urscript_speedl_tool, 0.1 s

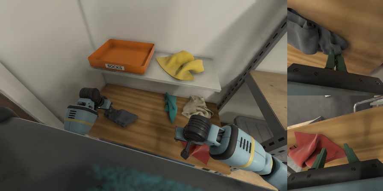R 198 572 224, 6 98 17, -97 1 26, 52. L -225 610 437, 19 96 23, -95 12 27, 6. Base. Head 15 47. Camera 1443, 0 73 68, 100 0 0

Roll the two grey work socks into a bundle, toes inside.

speedl(in_tool([0.000, 0.000, 0.000, 0.00, 0.00, 0.00]), a=5) # right
rq_move(136) # right
speedl(in_tool([-0.020, -0.031, -0.067, -0.11, -0.11, 0.05]), a=5) # left
rq_move(241) # left
set_base([0.000, 0.000, 0.00])
set_head([0.00, 0.00])
